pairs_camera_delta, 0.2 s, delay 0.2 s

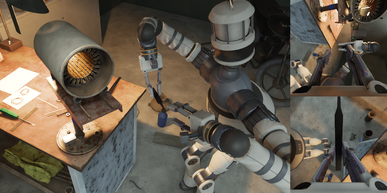R 39 -22 967, 15 92 35, -97 20 -10, 19. L 101 58 780, -51 -24 83, -15 -92 -36, 45. Camera 885, 4 -75 -66

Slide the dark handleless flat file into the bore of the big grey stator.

R: position x=+0 y=-1 z=-1 rotation rx=-0.1 ry=-0.1 rz=+0.1 grip=-19 | L: position x=-11 y=-7 z=+20 rotation rx=-0.3 ry=-0.3 rz=-0.1
